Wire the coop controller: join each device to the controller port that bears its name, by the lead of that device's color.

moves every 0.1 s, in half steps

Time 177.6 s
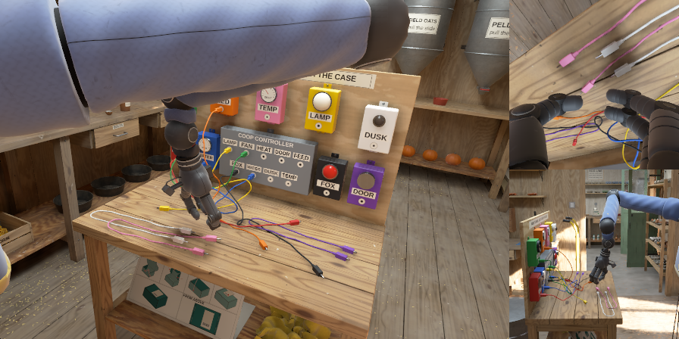C521 R475618452522596517441500581034t500471659i515528660m485528660e537491392

R435502520500564500500e432480607
R436508520498562501500e416450606
R446516517498556501500e414442591
R458524514500548500500e433466567
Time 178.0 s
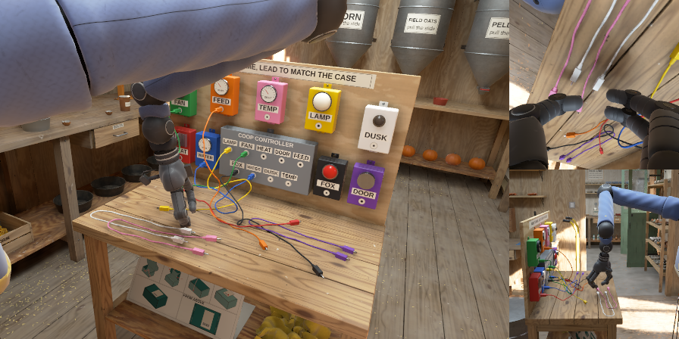C521 R460621457528596503490500600034t500471659i515528660m485528660e519482416

R474530510500534500500e462502543
R488532503500518500500e491524519
R497524499501508502500e501526506
hold
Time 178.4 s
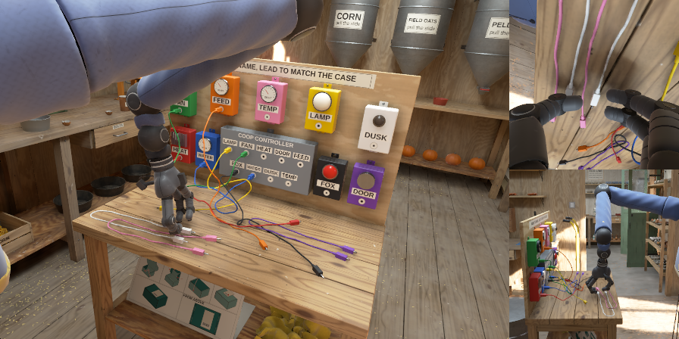C521 R457627458528596498507500600034t500471659i515528660m485528660e513484422

hold
hold
R499500503500500504500t500501500i500498500m500499500
R505502506501500508500t500504500i500495500m500490500
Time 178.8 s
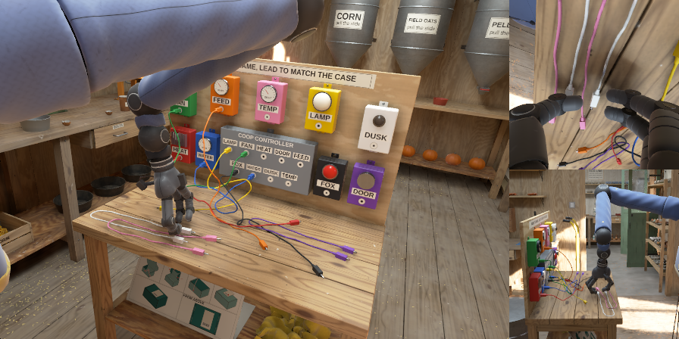C521 R457628458527596498508500600034t500471659i515527660m485528660e514485422

R504506505i500495500m500495500
R500508500t500504500i500495500m500495500
R496508500t500503500i500495500m500496500
R496506500t500503500i500495500
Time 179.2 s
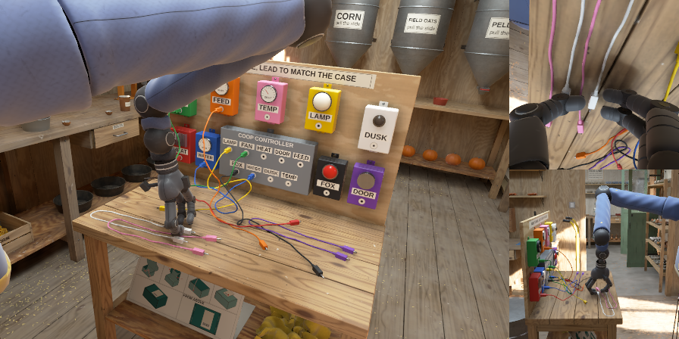C521 R458630459524597499508499600023t500476659i515521660m485521660e516487420

R496506500t500503500
R497508499t500504500
R497508499t500502498i500498499m500497499
R497508499500502500500t500506497i500494498m500494498
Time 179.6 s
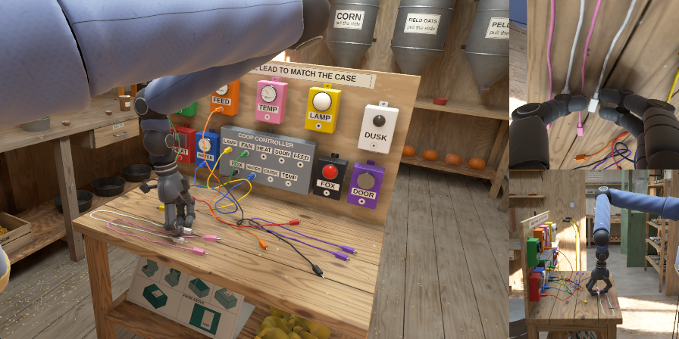C521 R457631459524597498508500600016t500479658i515518660m485518660e516488421

R498508501t500508496i500493497m500493497
Rt500501502i500502501m500502501
hold
Rt500497504i500505502m500505502
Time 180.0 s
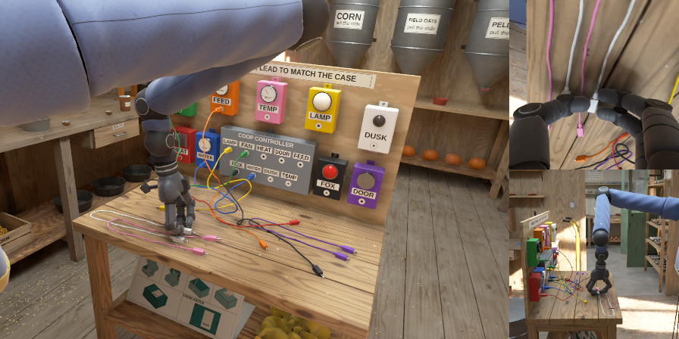C521 R457631459524597497509501600011t500482657i515516659m485516659e516488421

Rt500500503i500499501m500499501
R499510498t500505501i500495500m500495500
R499514498506500499500t500506500m500495500
R500516500i500495500m500495500
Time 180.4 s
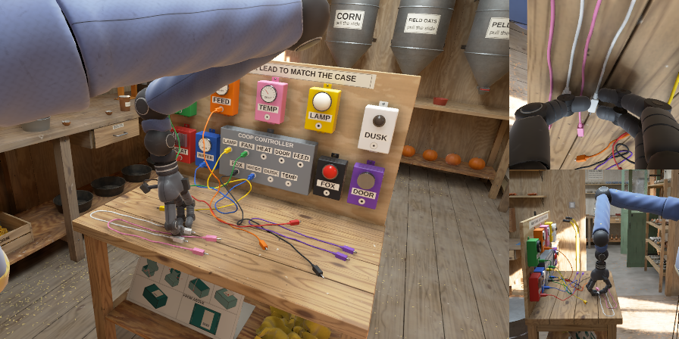C521 R457631459524597497508501600007t500484658i515514660m485513660e517488420

Rt500504501i500495500m500495500
R500518500505500498500t500500501i500499499m500499499
Rt500508496i500493496m500493496
Rt500516491i500488493m500487492
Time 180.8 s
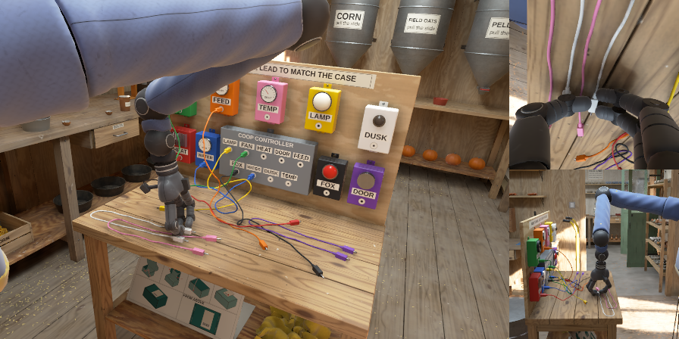C521 R457631459524597497508501600005t500484658i515512660m485513660e516488421

Rt500519488i500484491m500483490
Rt500519489
Ri500485491
hold
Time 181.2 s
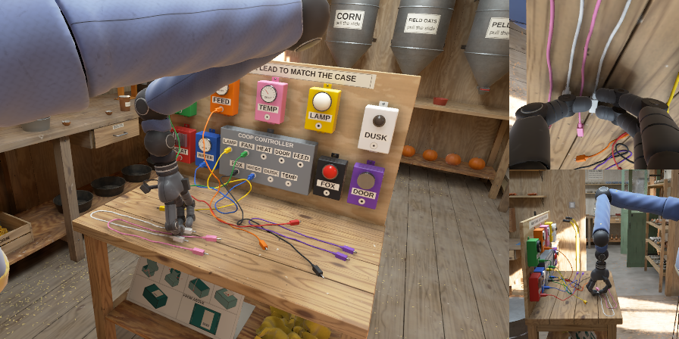C521 R457631459524597497508501600005t500485657i515511660m485513660e516488421

hold
R497496499
R498472496506498499500e505480487
R506450493504492498500t500517490i500486492m500483490e511458475
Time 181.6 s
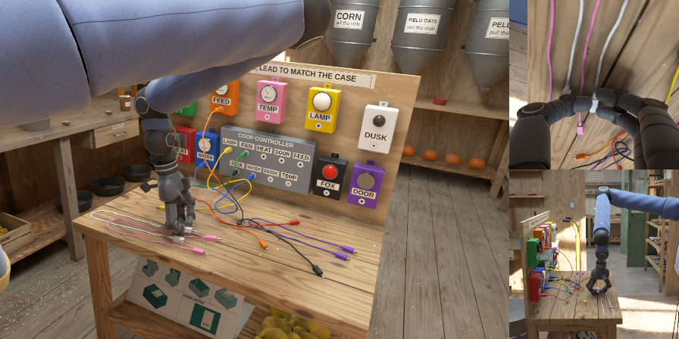C521 R458630459524597498508500600004t500486658i515511660m485514661e517486419

R515434493502482499500t500514492i500488493m500485491e520450461
R537426490502468499500t500513492i500489493m500486491e535448436
R562426488501456497500i500488493m500485491e550446412
R582434487501450497500t500515490i500487491m500484490e562456389
